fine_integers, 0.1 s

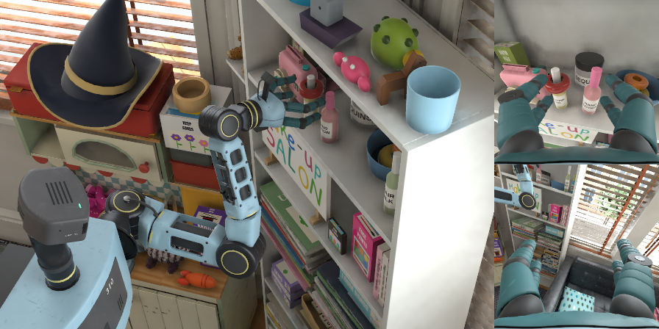R 323 -338 1405, 56 82 -11, 81 -52 26, 112, tips 19 -66 131, 19 66 131, -19 66 131, -19 -66 131. L 400 503 1583, 56 78 -26, 81 -58 1, 82, tips 19 49 131, 19 -49 131, -19 -46 131, -19 46 131. Camera 735 -711 2695, -25 65 -72, 95 30 -6
32334,-33820,140466,-16626,-11935,-17219,11170,1859,-6584,13116,1857,6569,13122,-1857,6568,13122,-1857,-6568,13122,40029,50333,158281,-18938,-9777,-14582,8163,1857,4874,13133,1857,-4909,13139,-1857,-4553,13099,-1857,4575,13120

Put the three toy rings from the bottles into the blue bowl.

32355,-33809,140467,-16623,-11915,-17227,11170,1859,-6583,13117,1857,6567,13123,-1857,6567,13123,-1857,-6567,13123,37292,53207,158572,-18476,-10007,-14434,8201,1857,4888,13132,1857,-4933,13137,-1857,-4517,13139,-1857,4535,13114
